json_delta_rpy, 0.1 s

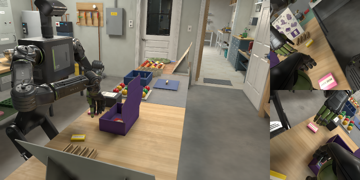R 375 -142 115, 5 -19 -98, -21 96 -20, 52, tips 15 13 125, 21 80 125, 4 80 125, -13 81 122, -27 83 110. L 256 57 107, 0 0 -100, -19 98 0, 68, tips 15 -5 125, 21 -88 126, 4 -88 125, -12 -89 121, -27 -89 109. Base. Camera 853 -1035 617, -26 90 -34, 96 28 3

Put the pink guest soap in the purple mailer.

{"right": {"position": {"x": -11.9, "y": -19.9, "z": -2.0}, "rotation": {"roll": 2.6, "pitch": 0.5, "yaw": 1.6}, "grip": 0.64, "thumb": {"thumb_x": -0.4, "thumb_y": -1.5, "thumb_z": 0.0}, "index": {"index_x": 0.0, "index_y": 1.4, "index_z": 0.0}, "middle": {"middle_x": 0.0, "middle_y": 1.6, "middle_z": 0.0}, "ring": {"ring_x": 0.0, "ring_y": 1.7, "ring_z": 0.0}, "little": {"little_x": 0.0, "little_y": 2.5, "little_z": 0.0}}}
